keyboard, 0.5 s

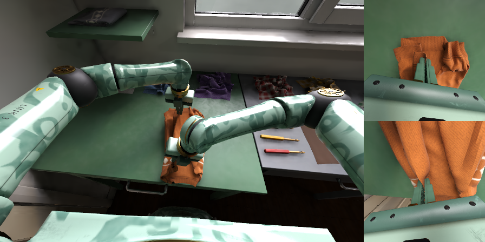R -23 468 157, -31 95 3, 95 31 -7, 4. L -10 462 379, -2 100 0, 98 2 -20, 2. Base. Head 3 55. Camera 1262, 0 82 57, 100 0 0

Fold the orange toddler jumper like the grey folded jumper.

R> a5 f7 q1 x4 L> d8 f10 s2 j7 x2
